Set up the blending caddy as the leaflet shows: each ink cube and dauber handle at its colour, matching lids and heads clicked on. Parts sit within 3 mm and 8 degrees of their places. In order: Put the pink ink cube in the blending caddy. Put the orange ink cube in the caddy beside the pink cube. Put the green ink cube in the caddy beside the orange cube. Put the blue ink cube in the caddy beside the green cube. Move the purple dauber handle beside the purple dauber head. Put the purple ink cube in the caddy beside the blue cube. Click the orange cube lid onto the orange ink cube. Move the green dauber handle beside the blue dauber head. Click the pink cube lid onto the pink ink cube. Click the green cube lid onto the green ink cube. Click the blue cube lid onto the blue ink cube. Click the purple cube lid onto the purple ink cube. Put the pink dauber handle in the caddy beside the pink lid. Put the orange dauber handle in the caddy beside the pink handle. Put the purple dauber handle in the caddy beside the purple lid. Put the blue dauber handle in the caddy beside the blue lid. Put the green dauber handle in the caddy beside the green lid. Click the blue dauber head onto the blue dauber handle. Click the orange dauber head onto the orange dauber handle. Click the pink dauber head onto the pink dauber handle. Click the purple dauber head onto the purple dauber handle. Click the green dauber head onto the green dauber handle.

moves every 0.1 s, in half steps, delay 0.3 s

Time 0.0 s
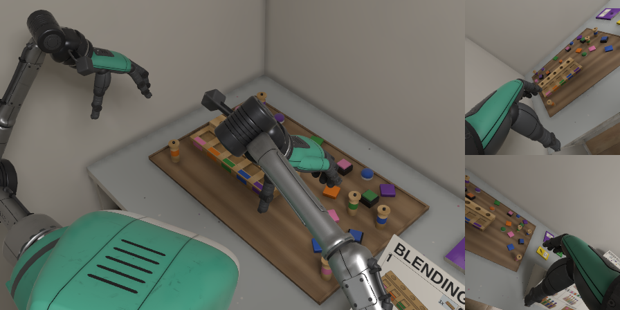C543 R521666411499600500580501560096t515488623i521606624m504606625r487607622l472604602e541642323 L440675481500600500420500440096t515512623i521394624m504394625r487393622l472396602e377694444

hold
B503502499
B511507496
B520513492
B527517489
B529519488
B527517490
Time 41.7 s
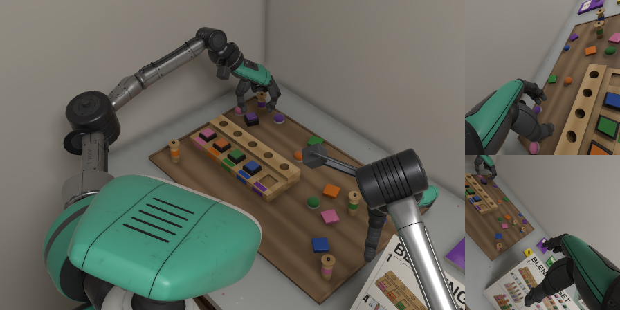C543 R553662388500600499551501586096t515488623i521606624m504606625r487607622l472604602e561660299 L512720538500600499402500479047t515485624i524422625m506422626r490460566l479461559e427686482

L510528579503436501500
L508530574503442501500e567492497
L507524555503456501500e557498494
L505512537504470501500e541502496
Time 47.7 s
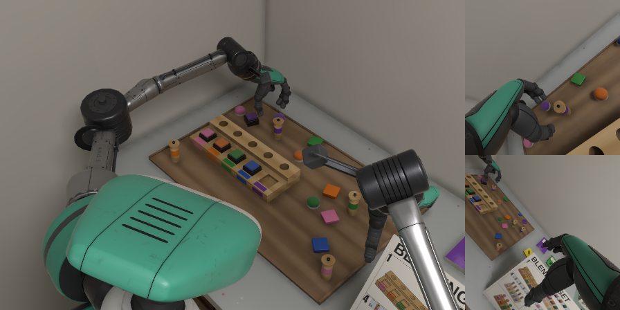C543 R553662388500600500551501586096t515488623i521606624m504606625r487607622l472604602e561660299 L518728545500600498413499450051t515486624i524420625m506420625r490459564l478460559e432687482

Lr500501501
L498502501
hold
hold
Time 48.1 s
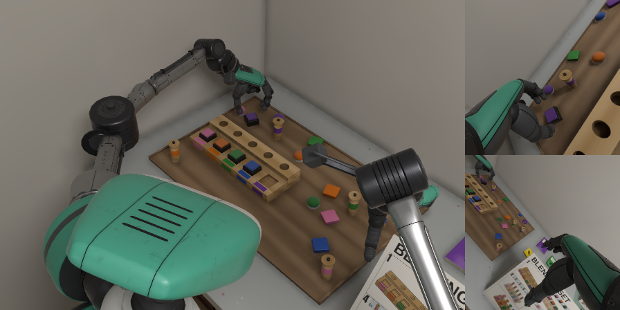C543 R553662388500600499551501586096t515488623i521606624m504606625r487607622l472604602e561660299 L509736554500600498404500472051t515486624i524420625m506420625r490459565l478460559e436691483

hold
L503520501500498500500t500497500i500503500m500502500
L503540501500494500500t500492500i500509500m500508500e496506499
L502540499t500499500i500501500m500502500
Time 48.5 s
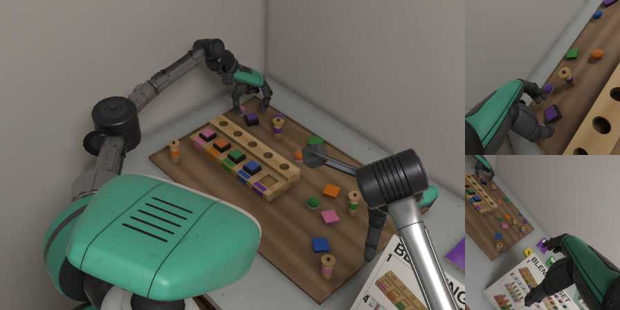C543 R553662388500600499551501586096t515488623i521606624m504606625r487607622l472604602e561660299 L509736554500600499404500472051t515486624i524420625m506420625r490460566l478460559e435691483

L500522500t500488499i499505499m500505499r500500499
L500508500t500499500i500503500m500501500r500500501
Lt500497500i500505500m500504500r500500501
Lt500498501i500504501m500503501r500500501
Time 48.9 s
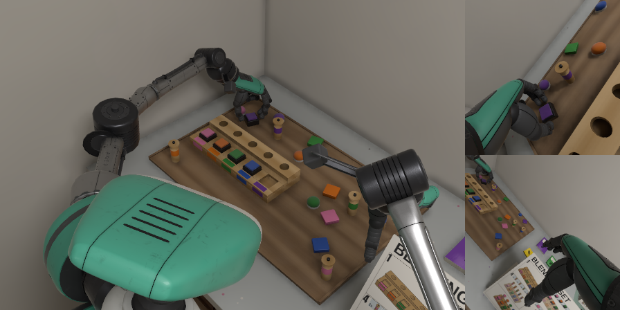C543 R553662388500600499551501586096t515488623i521606624m504606625r487607622l472604602e561660299 L509743554500600498405499469041t515481624i524425625m506425625r490460566l478460559e435692483

L501498497i500503500m500504500
L502486487502506499500t500495499i500504499r500500499
L504470471502514499500t501484496i499509498m500507498r500500497l500500498
L508446440503530497500t502478494i499511497m500509497
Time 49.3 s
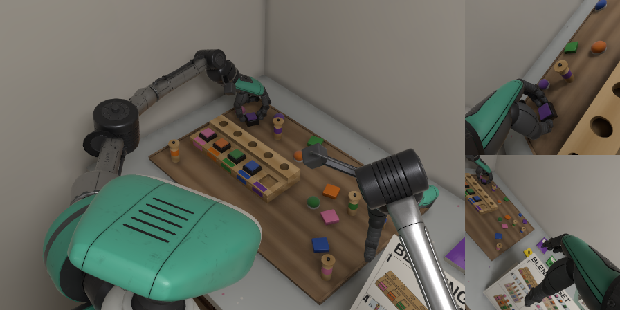C543 R553662388500600499551501586096t515488623i521606624m504606625r487607622l472604602e561660299 L509743554500600498405500469032t515477625i524430626m506429625r490460567l478460559e435692483

L512428410504546494500t502482495i499510497m500508497r500500497l501500497
L514430391506558494500t502484496i499510498r500500497
L515444382505562492500t502486497i499509498m500507498r500500497l501499498
L515468378505564492500t501488497i499508498m500506498r500500497l501499498
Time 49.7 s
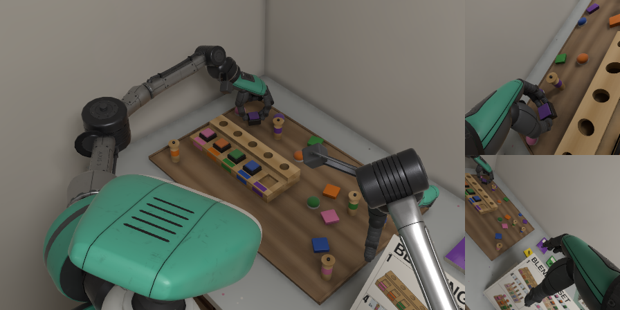C543 R553662388500600499551501586096t515488623i521606624m504606625r487607622l472604602e561660299 L511734542502600501401502489029t515475624i524431625m506430625r490460564l478460557e427690482

L515488378503566490500t501489498i499507499m500505499r500500497l500500498e472500493
L515504378501566491500t501491498i499506499m500504499l500500498
L514510380498564490500t501492498i499505499r500499497l500500498
L513524389498558490500t501493499m500503499l500499498
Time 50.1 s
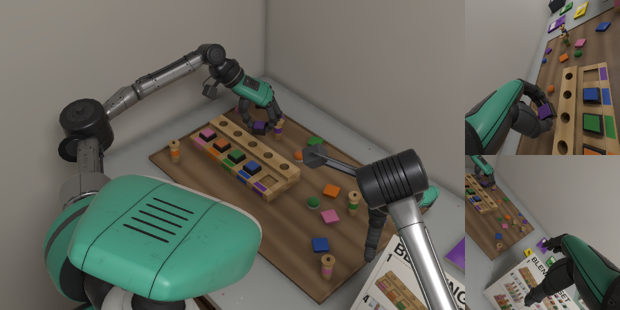C543 R553662388500600499551501586096t515488623i521606624m504606625r487607622l472604602e561660299 L514726517510599504406508534029t515476624i524432625m506431625r490460560l479460554e419691481

L511534407497550492500t501494499i499504499m500502499
L508532440498532494500t501494499r499498500l500499500
L504524469497518497500m500502500
L500512489t501493499
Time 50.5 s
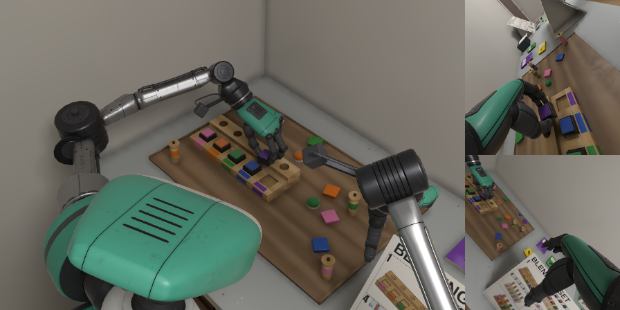C543 R553662388500600499551501586096t515488623i521606624m504606625r487607622l472604602e561660299 L516730494517599499429513569030t515477624i524432625m506431625r490459557l479459552e417692480

Lt501492498
L499500498r500500499
Lt501493499
L500500500m500503499
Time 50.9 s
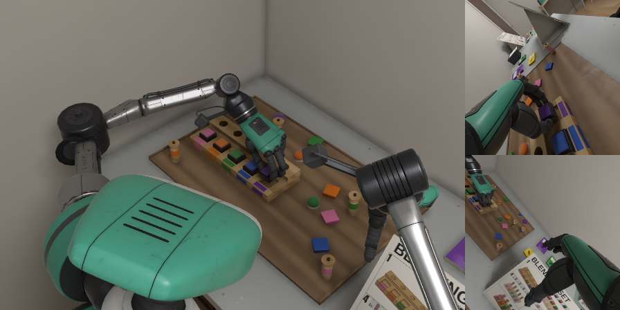C543 R553662388500600499551501586096t515488623i521606624m504606625r487607622l472604602e561660299 L517734490518598497435514574030t515476624i524431625m506430625r490458558l478458552e418693481

Lt501492499i500505499
L500510500504498499500l500500499
L497518499506498498500t501493499i500504499
L491516499t501494499
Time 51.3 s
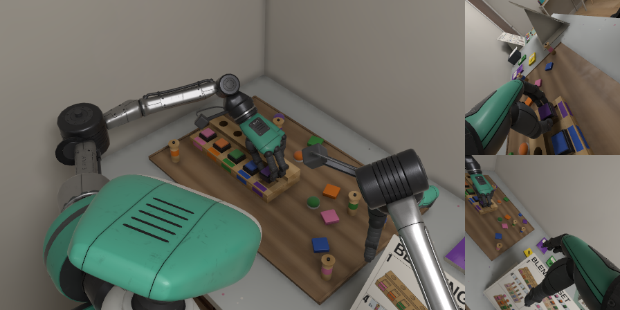C543 R553662388500600499551501586096t515488623i521606624m504606625r487607622l472604602e561660299 L517734490518598496435515574030t515476624i524431625m506431625r490458557l478458552e418693480

L491508499t501495499i499503499m499502499r500500501l501501501
L496506499501500508500t501496499r500500502l501501502
L502510499502500516500
L508514499502500523500t501494499i500505499m500504499
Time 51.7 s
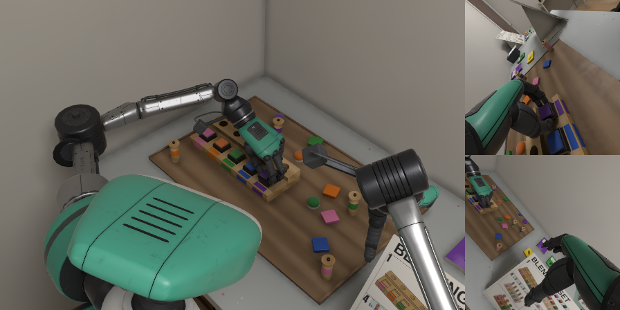C543 R553662388500600499551501586096t515488623i521606624m504606625r487607622l472604602e561660299 L516737490519598499434513574030t516476624i524431625m506430625r490458557l478459552e416694480

L510514498500500523500t501489498i499507499m500506499r500500499e539488509
L506508500500500517500t502487497i499508498m500507498r500499498l500499499
Lm500506498l500499498
Li500507499m500505499r500499498
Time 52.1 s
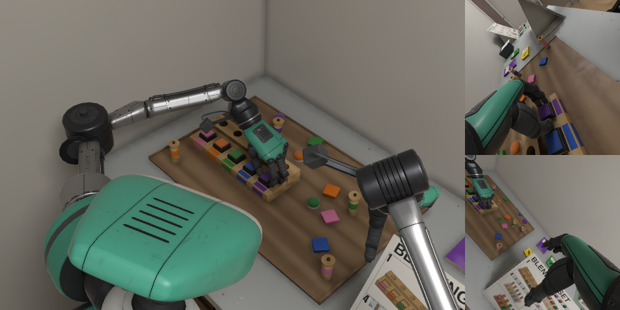C543 R553662388500600499551501586096t515488623i521606624m504606625r487607622l472604602e561660299 L516738490505600500433503574030t515476624i524431625m506431625r490458559l479459553e422692481

L500504500t501489498i500506499m500504499
Lt501492498i500505499m500503499
L500502500t500497499i499502499m500501499
Lt500501500i499500500m500500499r500500501
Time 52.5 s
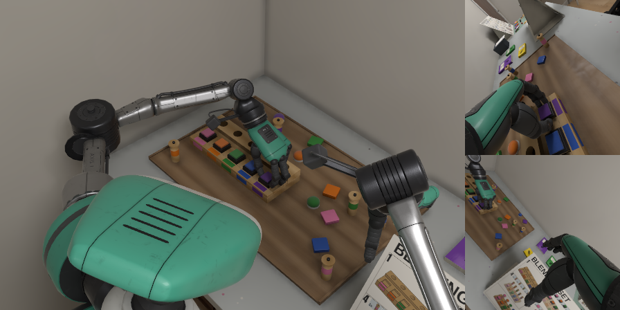C543 R553662388500600499551501586096t515488623i521606624m504606625r487607622l472604602e561660299 L517739490501600500433501574029t516476624i524432625m506431625r490457556l478458551e424692482

L500500500t500501500i499498500m500499500
L500496500t500502500i500498500m500498500
L500486500t500503500i500497500m500497500
L503472501t500506500i500494500m500494500r500501501l500501501
L516460498500496500500t500508500i500491500m500492500r500502503
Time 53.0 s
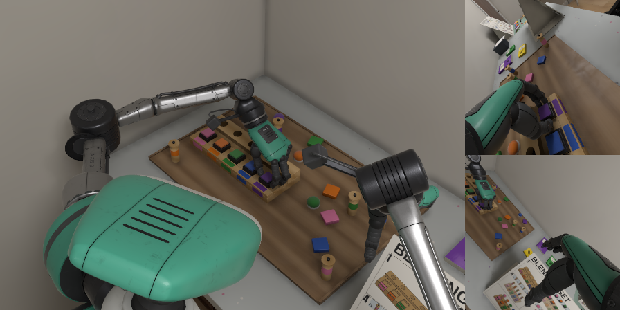C543 R553662388500600499551501586096t515488623i521606624m504606625r487607622l472604602e561660299 L517739490501600500433501574033t515478624i523430625m506429625r490457557l478458551e424692482

L537458495500490500500m500493500r500501503l500502505
L569470492500480500500l500501504
L597488491501472502500r500502504
L615502488499468503500l501500502e584484502
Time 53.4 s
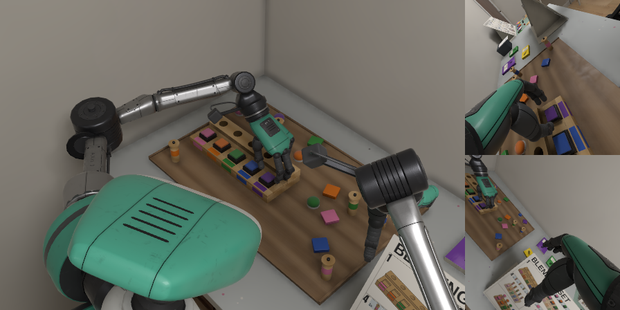C543 R553662388500600499551501586096t515488623i521606624m504606625r487607622l472604602e561660299 L520732490502600500430501572049t515485624i523421625m506421625r490459560l478460553e427690482

L619512489499468503500r500502503e592484496
L607526489500472500500r500500502l501500502e580492492
L584538491502476499500l500500502
L551536494502484499500r500499501
